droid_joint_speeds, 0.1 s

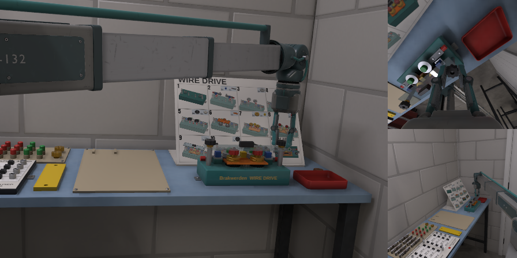R joints 55 92 238 238 0 -92 164, 587 -765 112, 0 0 -100, -63 -78 0, 25. Torso joints 679. Base. Camera -416 -306 331, 96 -20 -19, -19 -98 6

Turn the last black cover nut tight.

[0.00, 0.00, 0.000, 0.000, 0.00, 0.00, -1.86, 0.58, 0.000, 0.000, 0.000, 0.00]
